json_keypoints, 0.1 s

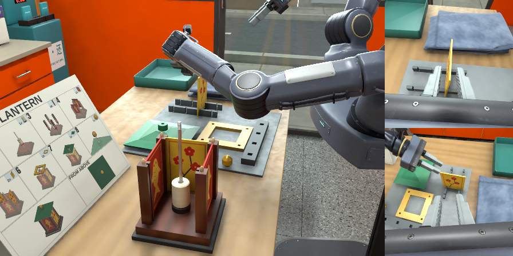R 351 -280 347, 71 3 -71, 3 -100 0, 24. L 538 -233 189, -22 -79 -57, -96 26 0, 24. Base. Camera 480 995 582, 5 -89 -45, -100 -6 -1
{"right": {"points": [266.1, -282.9, 432.1, 350.0, -258.1, 347.2, 351.5, -301.7, 347.1]}, "left": {"points": [564.5, -138.5, 257.7, 517.0, -227.3, 188.8, 559.8, -239.0, 188.6]}, "base": [0.0, 0.0, 0.000]}

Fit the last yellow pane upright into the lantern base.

{"right": {"points": [266.2, -283.0, 432.2, 350.1, -258.1, 347.2, 351.5, -301.8, 347.1]}, "left": {"points": [558.6, -157.1, 244.2, 510.9, -246.0, 175.5, 553.7, -257.8, 175.5]}, "base": [0.1, 0.0, 0.000]}
